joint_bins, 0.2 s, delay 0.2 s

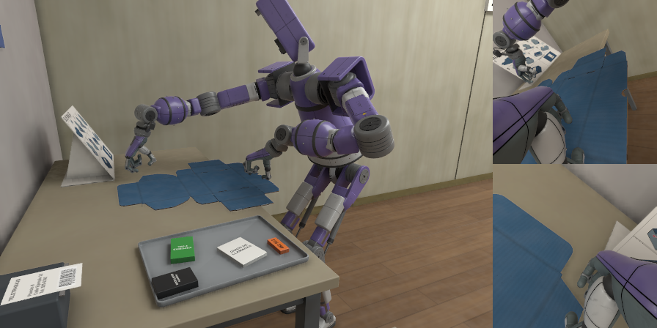R joints 102 30 -66 44 63 -74 23, 666 -290 840, -35 7 -94, 92 -17 -35, 26, tips 17 18 106, 16 75 108, 6 43 74, -10 40 66. L joints 85 57 -87 137 43 -43 25, 346 33 830, 4 -14 -99, -44 89 -14, 26, tips 16 -18 106, 16 -75 108, 6 -43 74, -10 -40 66. Torso joints 388. Base. Camera 1020 978 1230, -53 -80 -29, -83 56 -1

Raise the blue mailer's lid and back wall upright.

128 127 128 125 128 129 126 71 128 128 128 128 128 128 128 128 128 128 128 128 127 128 127 129 127 130 125 71 128 128 128 128 128 128 128 128 128 128 128 128 128 128 128 128
